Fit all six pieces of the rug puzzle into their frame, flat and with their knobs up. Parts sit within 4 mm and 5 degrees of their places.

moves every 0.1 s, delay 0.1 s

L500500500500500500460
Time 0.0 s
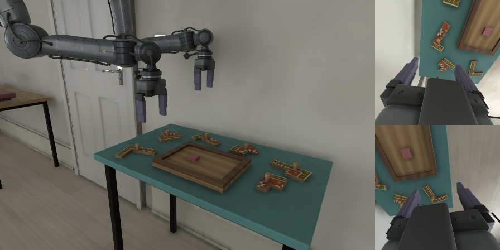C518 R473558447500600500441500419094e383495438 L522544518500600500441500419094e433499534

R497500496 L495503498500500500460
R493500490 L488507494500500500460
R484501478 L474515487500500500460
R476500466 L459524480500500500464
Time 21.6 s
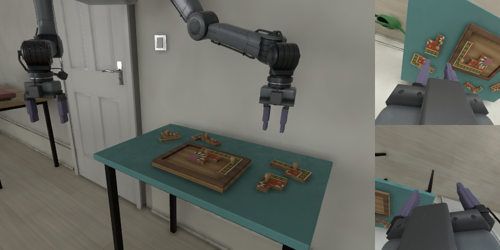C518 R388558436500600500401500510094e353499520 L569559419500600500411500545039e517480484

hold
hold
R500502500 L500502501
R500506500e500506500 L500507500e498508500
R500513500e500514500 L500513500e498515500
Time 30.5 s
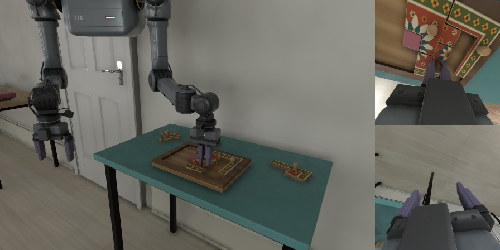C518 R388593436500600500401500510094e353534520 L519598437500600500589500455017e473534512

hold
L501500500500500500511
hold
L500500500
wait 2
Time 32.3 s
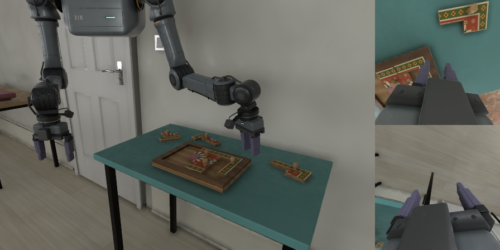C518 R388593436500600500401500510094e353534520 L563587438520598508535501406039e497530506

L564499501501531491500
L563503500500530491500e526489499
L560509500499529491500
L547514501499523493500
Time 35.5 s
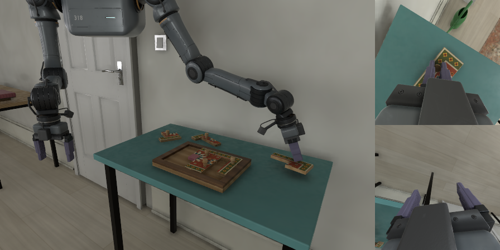C518 R388593436500600500401500510094e353534520 L602591438537592488471500404017e516521502

L500477500
L500489500
hold
hold
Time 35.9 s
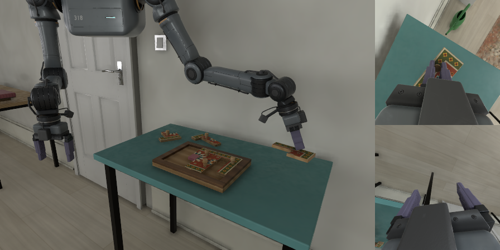C518 R388593436500600500401500510094e353534520 L602583438537592489471500404017e515522504

B500499501
B503496505
B507489514
B513481525
L498501499 B518473536
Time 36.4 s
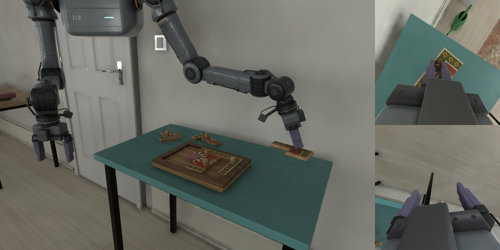C518 R388593434500600500400500507094e351534517 L602582442538592490474500404017e513522505

B523466544
B527460552
B531455559
B534451565
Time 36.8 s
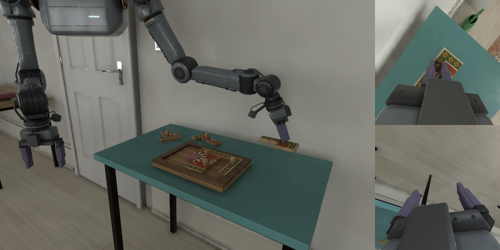C518 R385593422500600500400500493094e339534501 L596583461539592495488500401017e500522510

B537448569
B539446573
B540445574
B539445573
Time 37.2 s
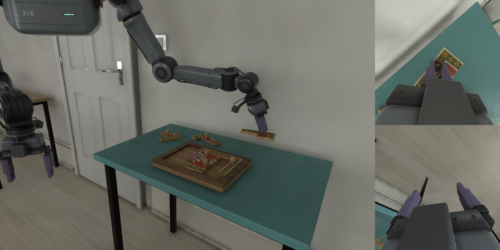C518 R385593403500600500404500472094e323534471 L582583487539592503509500400017e479522514

L501499500501500500500 B538447572
B537449569
L502499500 B534452564
B530457557
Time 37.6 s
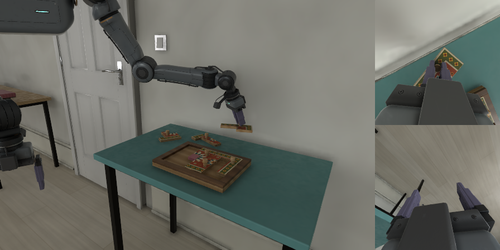C518 R389593385500600500413500451094e313534437 L564583509537592512531501405017e457522514

B526462550
B522467543
B517474534
B512482524
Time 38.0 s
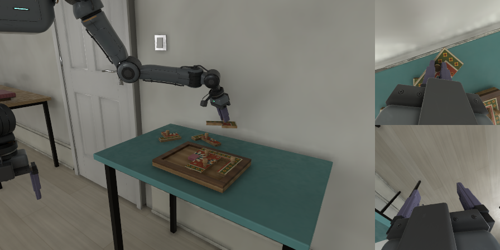C518 R394593373500600500421500439094e311534412 L548583521535592518544500410017e441522510

B507490513
hold
hold
hold
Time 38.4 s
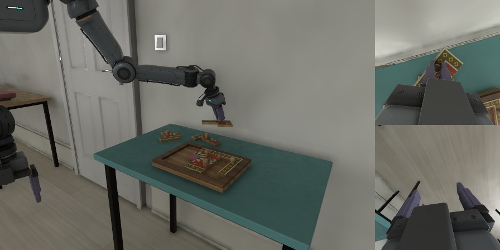C518 R396593370500600500423500436094e312534404 L545583524534592519547501412017e436522508

hold
hold
hold
hold
L495500494500497500500
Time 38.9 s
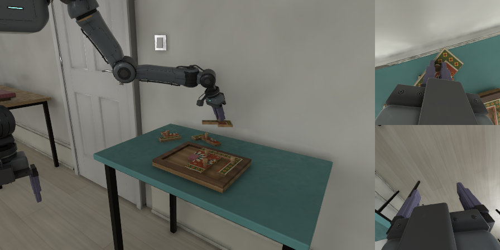C518 R395593370500600500423500436094e312534405 L545583524534592519547501412017e437522508

L488500485500492500500
L476501473500486500500
L467501463500480500500
L462501457500477500500
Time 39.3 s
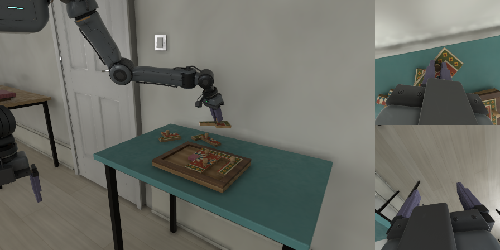C518 R396593370500600500423500436094e312534405 L539582518532592523558501418017e432525507

L461500454500476500500
L461500454500475500500
L461500454500475500500
L461500454500475500500
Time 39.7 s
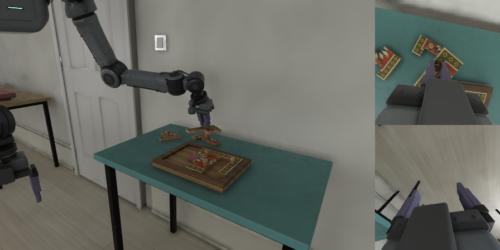C518 R395593370500600500423500436094e312534405 L522583498522592533583500444017e425527509

L461502455500475501500
L465510459499477501500
L471517466500481500500
L483520480500489500500
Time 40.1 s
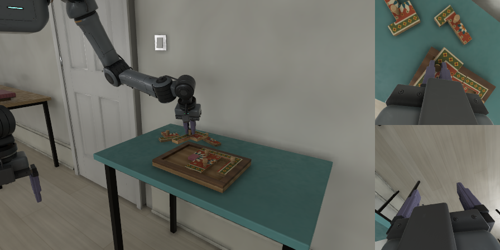C518 R396593370500600500423500436094e312534405 L505585479509592538597500478017e428526508

L495518494
L500511501
L501504501
hold
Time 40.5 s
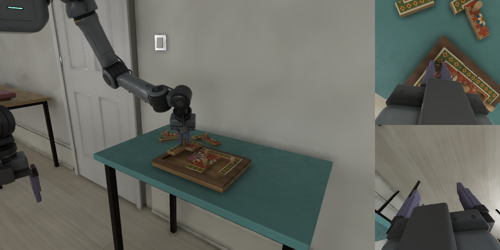C518 R395593370500600500423500436094e312534405 L500592474505592539599500488017e427527504

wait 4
L501499500
hold
hold
hold
L500501501
L500503501
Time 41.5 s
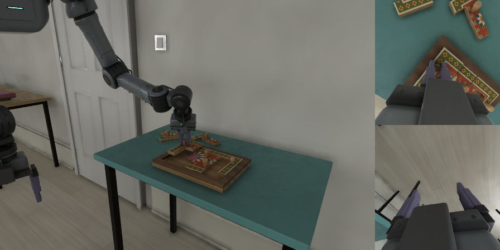C518 R395593370500600500423500436094e312534405 L501592474505592539599500487017e427527503

L500505500
L501505500
L501505500
L500505500
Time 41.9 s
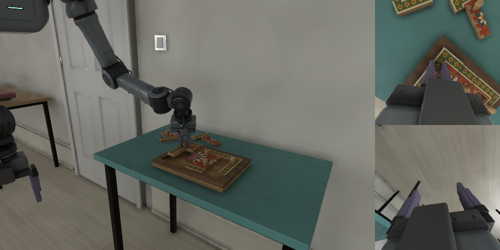C518 R395593370500600500423500436094e312534405 L501594474505592539599500487017e427528503

L500505500
L500504500
L501503500
L501503501
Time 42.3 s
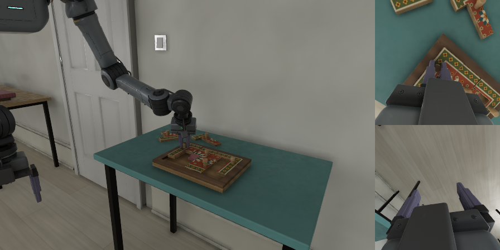C518 R395593370500600500423500436094e312534405 L501596474505592538599500487017e427528501

hold
hold
hold
L500500500500500500511
hold
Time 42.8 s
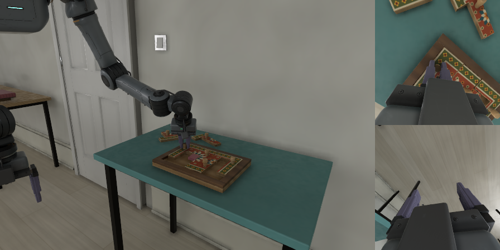C518 R395593370500600500423500436094e312534405 L501597474505592539599500487017e427528501

hold
hold
hold
hold
L500495500
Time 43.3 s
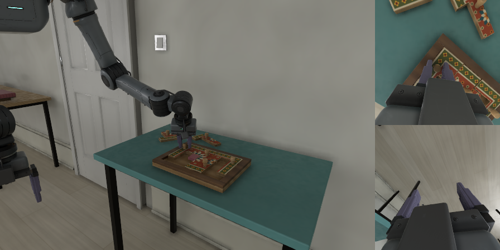C518 R395593370500600500423500436094e312534405 L501597474505592538599500487028e427528501

L500485500
L496478511498500500511
L487476529494500501500
L479483545490500502500
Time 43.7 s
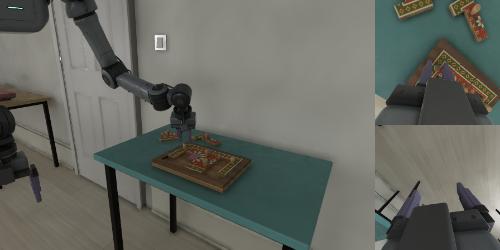C518 R396593370500600500423500436094e312534405 L500590478505593536599500487028e426527505

L475493555487500502500
L474500559487500502500
L474502561487500501500
L474506560488500501500
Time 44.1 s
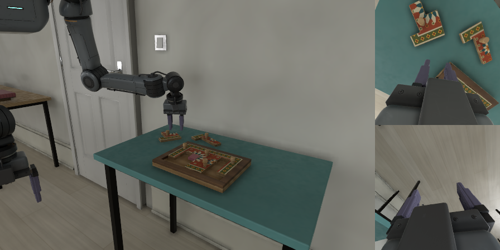C518 R395593370500600500423500436094e312534405 L490586502502598517599500487039e404531507

L474513557489500502500
L479518544491500502500
L487520526494500501500
L494516511
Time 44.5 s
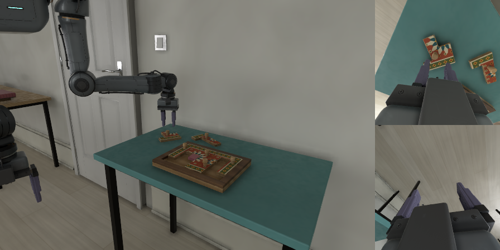C518 R395593371500600500423500436094e312534405 L480592524500600501599500487039e397534490

L497508503
L499502500500500500500
hold
hold
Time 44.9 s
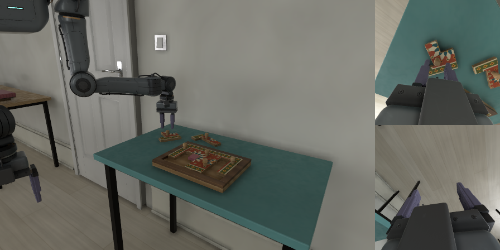C518 R395593370500600500423500436094e312534405 L479595525500600500599500487039e399534487

hold
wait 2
L500501500
hold
hold
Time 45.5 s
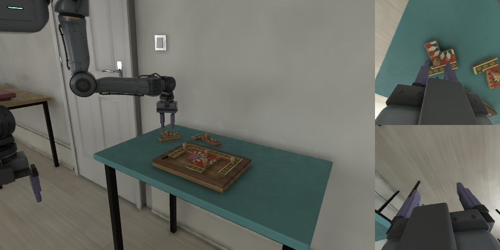C518 R395593370500600500423500436094e312534405 L479595525500600500599500487039e399534486

hold
L499503499
L499508499
L499512499
L500514500
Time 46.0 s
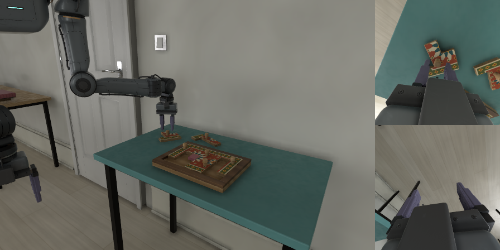C518 R395593370500600500423500436094e312534405 L479597525500600500599500487039e399534486

L500514500
L500510500
L500505500
hold
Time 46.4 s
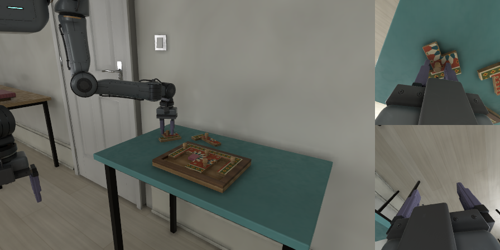C518 R395593370500600500423500436094e312534405 L479602525500600500599500487039e400534484

hold
L500500500500500500462
hold
hold
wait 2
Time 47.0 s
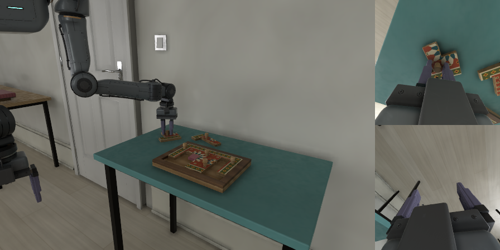C518 R395593370500600500423500436094e312534405 L479603525500600500599500487022e401534484

hold
hold
hold
L500490500
L500479499500501500500
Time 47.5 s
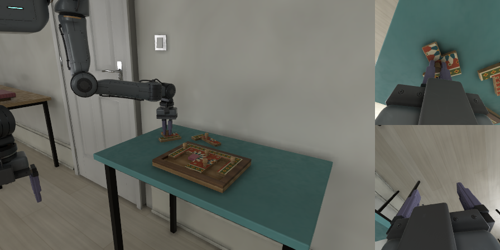C518 R395593370500600500423500436094e312534405 L479602525500600500599500487017e401534484

L503466491500504500500
L506458480500509500500e488500511
L511466461500517500500
L514482445499523500500
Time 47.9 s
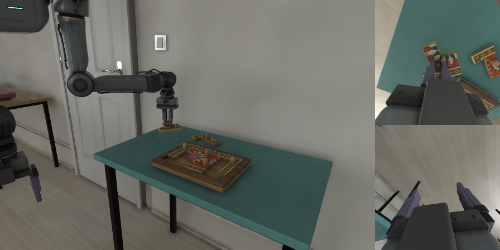C518 R395593371500600500423500436094e312534405 L480587519500600501597500477017e396534488

L516493437499526500500
L517498437500527500500
L517500437500527500500
L517500437499527500500
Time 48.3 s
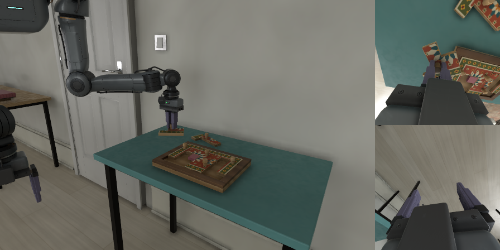C518 R395593370500600500423500436094e312534405 L487584491500600501581500441017e396534489

L517500436499527500500
L517501437499526500500
L516508442499524500500
L514516450500521500500
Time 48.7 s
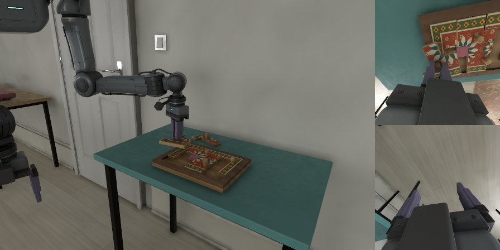C518 R395593370500600500423500436094e312534405 L494585464500600500552500414017e405534487

L508520470500513500500
L503520491
L500513500
L499505501
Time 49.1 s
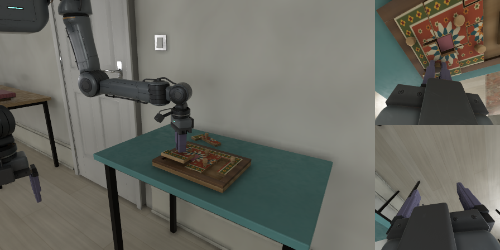C518 R395593370500600500423500436094e312534405 L496593453499600500537501407017e411533482

hold
hold
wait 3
L501499501
hold
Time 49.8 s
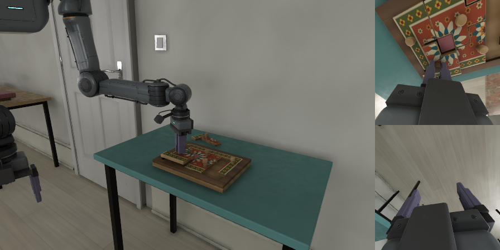C518 R395593370500600500423500436094e312534405 L496594453500600500538500407017e411533482

hold
hold
L500501499
L501501499
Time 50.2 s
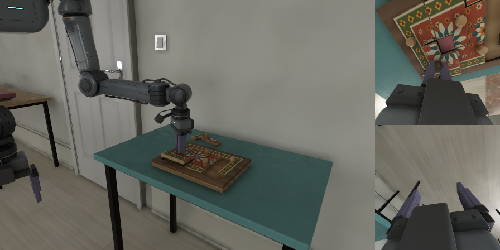C518 R395593370500600500423500436094e312534405 L497593453500600500538500407017e411533482

L501502499
L501503500
L500504500
L500504500
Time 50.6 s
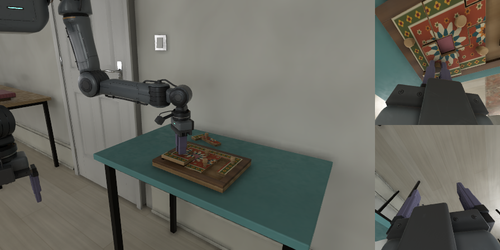C518 R395593370500600500423500436094e312534405 L497595453500600500538500407017e411533482

L500504500
L500504500
L500504500
L500505500
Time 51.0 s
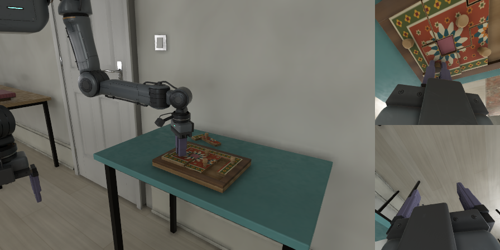C518 R395593370500600500423500436094e312534405 L497597453500600500538500407017e412533482

L500504500
L500503500
hold
hold
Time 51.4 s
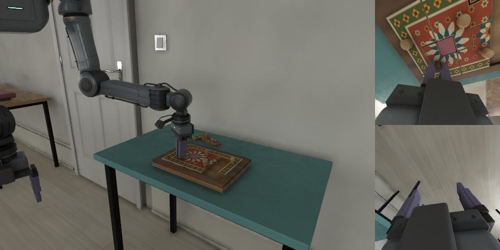C518 R395593370500600500423500436094e312534405 L497598453500600500538500407017e412533481

L500500500500500500511
hold
hold
hold
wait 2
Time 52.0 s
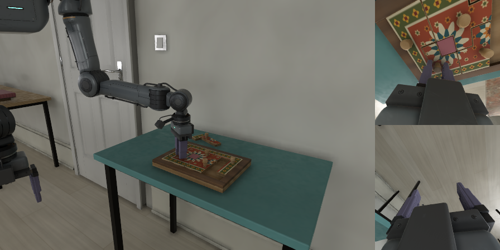C518 R395593370500600500423500436094e312534405 L497598453500600500538500407028e412533481

L500499500
L500491500
L501482503500500500511
L509476518
L517476536
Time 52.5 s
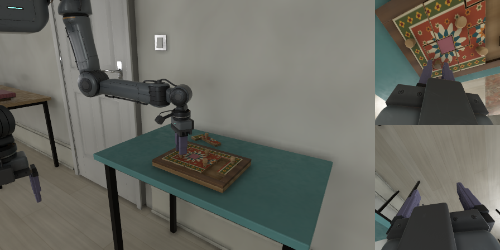C518 R395593370500600500423500436094e312534405 L497593455500600500537500407028e411533482

L524484550
L527494557
L527499559
L527500559
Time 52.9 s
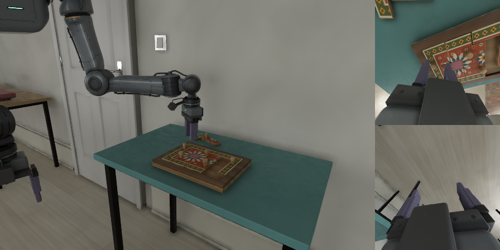C518 R395593370500600500423500436094e312534405 L508587477500600500538500407039e417532484

L527500559
L527502558
L527507556
L524512550
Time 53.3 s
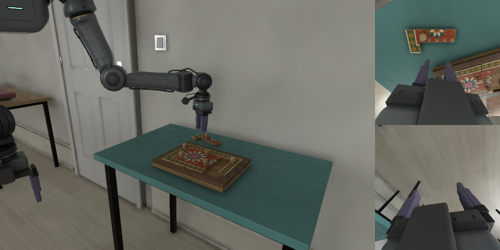C518 R395593370500600500423500436094e312534405 L521588503499600500538500407039e429529489

L516516535
L508516518
L502511505
L500504501
